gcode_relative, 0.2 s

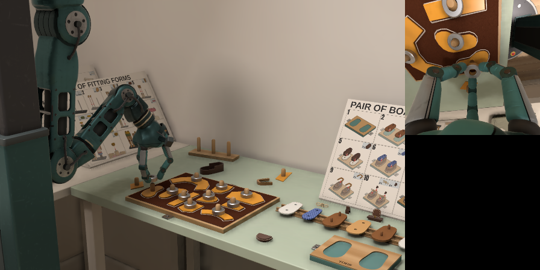R 307 -50 825, 0 0 -100, -76 65 0, 28, tips 0 -22 152, 20 11 153, -19 11 152. Base. Camera -736 -1102 1349, 74 61 -27, 63 -77 -1

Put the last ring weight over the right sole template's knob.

G91 G1 X-0.9 Y-0.1 Z-3.7 A0.0 B0.0 C0.0 S13.1
